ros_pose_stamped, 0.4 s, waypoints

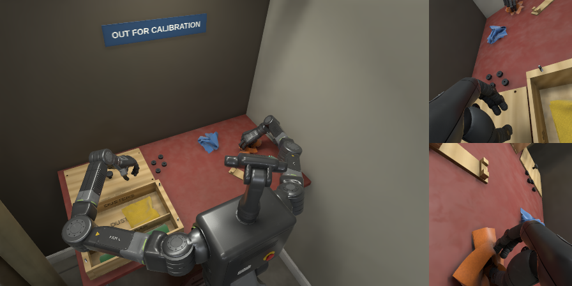R 566 -464 870, 29 0 -96, 7 100 2, 22, tips 14 28 124, 24 65 125, 6 65 125, -10 40 66, -22 39 60. L 539 230 993, 0 0 -100, -42 91 0, 23, tips 15 -28 124, 23 -65 125, 6 -65 125, -10 -40 66, -21 -40 59. Base. Camera -318 369 2026, 59 -41 -69, -49 -87 9
right_pose: {position: {x: 0.5657, y: -0.4642, z: 0.8699}, orientation: {x: 0.036, y: 0.988, z: 0.003, w: 0.148}}
right_gripper: {position: 0.0218}
right_thumb: {thumb_x: 0.0141, thumb_y: 0.0282, thumb_z: 0.1241}
right_index: {index_x: 0.0237, index_y: 0.0648, index_z: 0.1253}
right_middle: {middle_x: 0.0062, middle_y: 0.0651, middle_z: 0.1250}
right_ring: {ring_x: -0.0098, ring_y: 0.0401, ring_z: 0.0659}
right_little: {little_x: -0.0216, little_y: 0.0391, little_z: 0.0596}
left_pose: {position: {x: 0.5394, y: 0.2302, z: 0.9929}, orientation: {x: 0.215, y: -0.977, z: 0.001, w: 0.002}}
left_gripper: {position: 0.0226}
left_thumb: {thumb_x: 0.0151, thumb_y: -0.0278, thumb_z: 0.1241}
left_index: {index_x: 0.0233, index_y: -0.0655, index_z: 0.1250}
left_middle: {middle_x: 0.0065, middle_y: -0.0653, middle_z: 0.1250}
left_ring: {ring_x: -0.0101, ring_y: -0.0401, ring_z: 0.0658}
left_little: {little_x: -0.0211, little_y: -0.0395, little_z: 0.0591}
base: {forward: 0.0000, left: 0.0000, turn_left: 0.000}

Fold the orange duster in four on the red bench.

right_pose: {position: {x: 0.5658, y: -0.4643, z: 0.8678}, orientation: {x: 0.036, y: 0.988, z: 0.003, w: 0.147}}
right_gripper: {position: 0.0204}
right_thumb: {thumb_x: 0.0154, thumb_y: 0.0304, thumb_z: 0.1248}
right_index: {index_x: 0.0237, index_y: 0.0630, index_z: 0.1258}
right_middle: {middle_x: 0.0062, middle_y: 0.0641, middle_z: 0.1250}
right_ring: {ring_x: -0.0099, ring_y: 0.0400, ring_z: 0.0659}
right_little: {little_x: -0.0213, little_y: 0.0392, little_z: 0.0591}
left_pose: {position: {x: 0.5396, y: 0.2300, z: 0.9929}, orientation: {x: 0.216, y: -0.976, z: 0.002, w: 0.000}}
left_gripper: {position: 0.0227}
left_thumb: {thumb_x: 0.0147, thumb_y: -0.0274, thumb_z: 0.1243}
left_index: {index_x: 0.0233, index_y: -0.0653, index_z: 0.1249}
left_middle: {middle_x: 0.0067, middle_y: -0.0653, middle_z: 0.1252}
left_ring: {ring_x: -0.0102, ring_y: -0.0400, ring_z: 0.0658}
left_little: {little_x: -0.0214, little_y: -0.0397, little_z: 0.0586}
base: {forward: -0.0003, left: 0.0001, turn_left: 0.000}
